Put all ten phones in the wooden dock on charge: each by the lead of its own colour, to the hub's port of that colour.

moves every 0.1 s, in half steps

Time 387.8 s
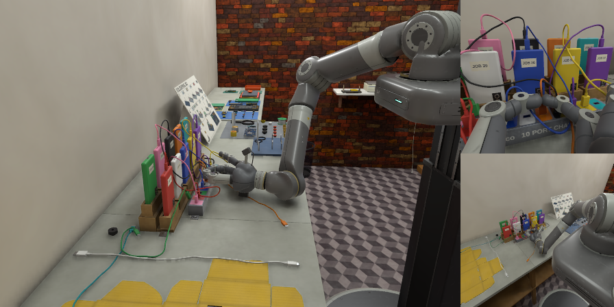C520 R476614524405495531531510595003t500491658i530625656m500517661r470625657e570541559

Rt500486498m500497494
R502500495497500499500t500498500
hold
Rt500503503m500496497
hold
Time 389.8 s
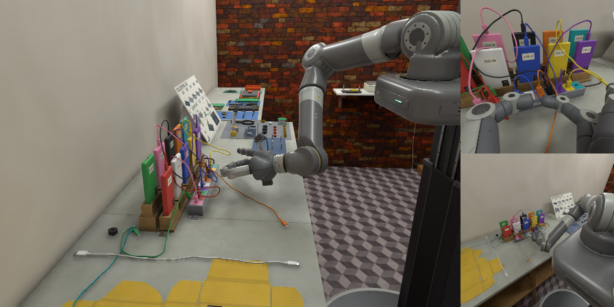C520 R493610518411527536540509591012t500481658i530625657m500516660r470625657e576529567

R537498480477516442500
R538498473476516445500
R538500466475518448500
R539502459473522448500
R542502451472524451500
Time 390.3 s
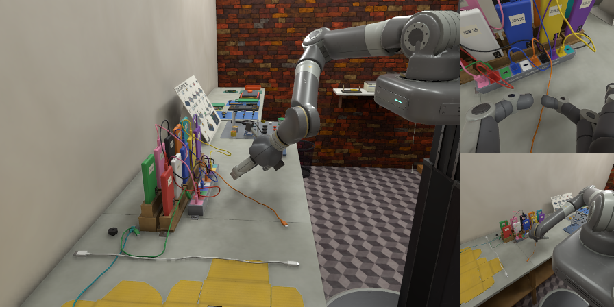C520 R505611510443574537558504582012t500481658i530625657m500517660r470625657e575518569

R545504442472528455500
R549504431470532456500
R552504419469536459500e459496472
R555504411469538463500e465506474
R558506407469538468500e468510472
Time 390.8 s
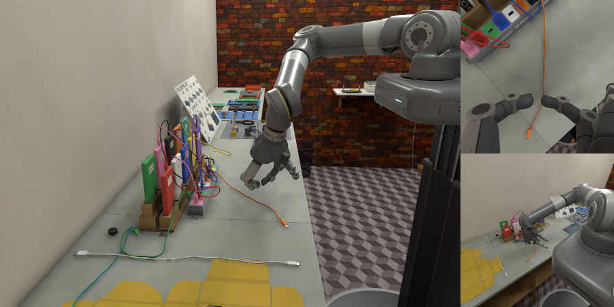C520 R520613490485596523580498560012t500481658i530625657m500517660r470625657e565516562

R557506406470536471500e479520481
R549510418475532478500e487530486
R539516435480526485500e493532490
R527518456485518491500e499528494
R514516477491510495500e503524497
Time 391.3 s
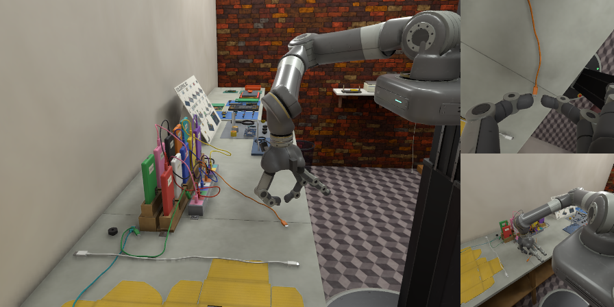C520 R533616471506600504592493538012t500481658i530625657m500517660r470625657e561522558

R505512491
hold
hold
hold
R497512503500502500500
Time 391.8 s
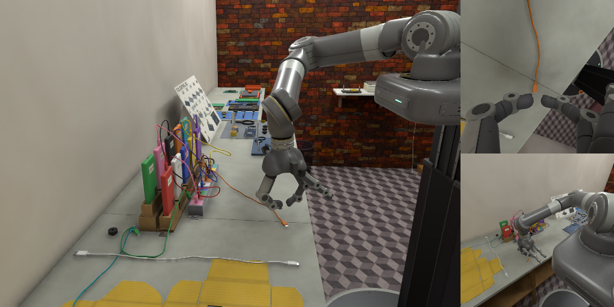C520 R533618469507600502593493536012t500481658i530625657m500517660r470625657e562524558

R495528509
R496540515e512528503
R496546515e517538504
R498542510e511530500
R500532504e506520498
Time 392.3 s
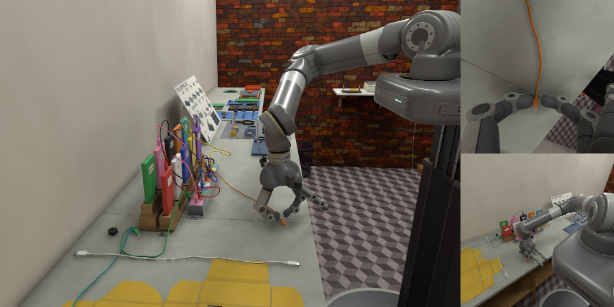C520 R532629473507600502593492536012t500481658i530625657m500517660r470625657e564531558

R498520501e504516498
R500512500e504512498
R502506499
R503504501
Rt500499501
hold
Rt500504501m500496500
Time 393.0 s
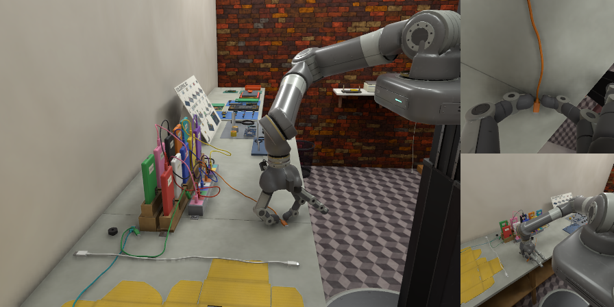C520 R532631473507600502593493536012t500481657i530625657m500517660r470625657e565534558

hold
Rm500495500
Rt500503501m500495500
Rt500503501m500495500
Rm500495500
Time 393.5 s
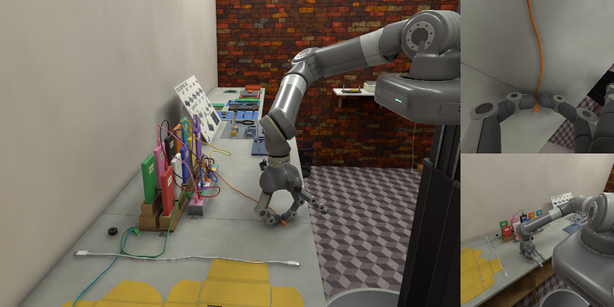C520 R532631473507600502593493536001t500486657i530625657m500510660r470625657e565534558

Rt500503501
Rt500503501m500500501
Rt500502499i500499501m500495497r500499501
Ri500496503m500494497r500496503
Ri500494505r500495504
